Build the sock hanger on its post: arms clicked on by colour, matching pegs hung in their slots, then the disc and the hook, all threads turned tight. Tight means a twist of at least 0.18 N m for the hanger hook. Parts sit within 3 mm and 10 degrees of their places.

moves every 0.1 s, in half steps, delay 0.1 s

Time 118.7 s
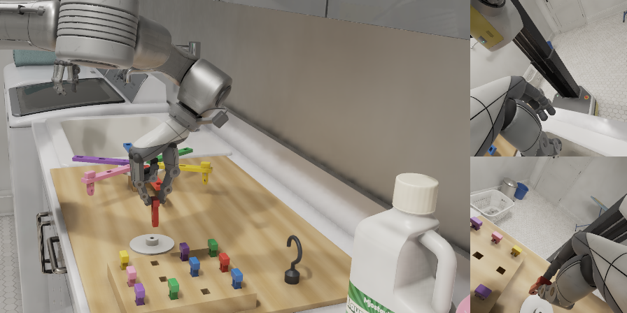C517 R464603510501600500407501464001t516538634i517562635m507548573r489544565e452521447 L375592696500600500538500592038t514477634i526423636m507423636r489457571e315504696

R482476627t501511497m500500497r500501497
R480476627
R482474627t501510497m500501497r500501498
R482476627e526508614
R485480621e520506615
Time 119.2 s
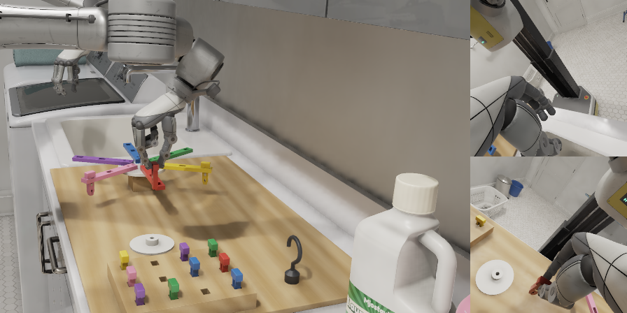C517 R460597545501600500407500464001t516538634i517562635m507548569r489546561e462524474 L375592696500600500538500592038t514477634i526423636m507423636r489457571e314504696

R488498595e512508596
R492512565502498500500
R494512530
hold
R499500494
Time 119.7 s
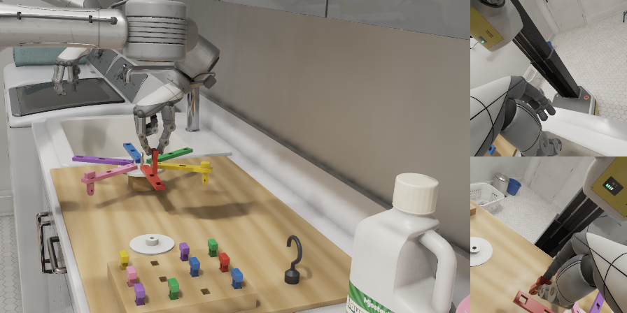C517 R457597564500600500407500463001t516538634i517562635m507549568r489546561e465526495 L375592697500600500538500592038t514477634i526423636m507423636r489457571e314504696

hold
hold
hold
R510508503500504500500
R518516504500508500500
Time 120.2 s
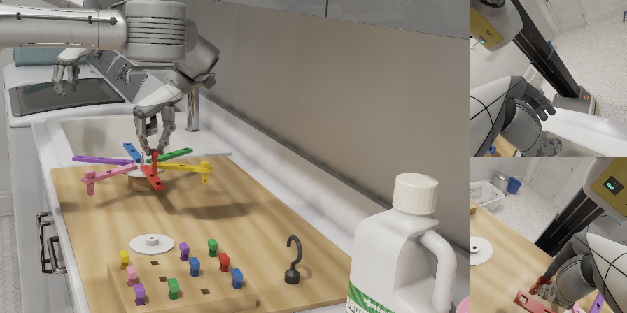C517 R458598564500600500407500464001t516538634i517562635m507549568r489546561e465526494 L375592696500600500538500592038t514477634i526423636m507423636r489457571e314504696

R512520501
R502518498
R498512498
R498506498
R499506496
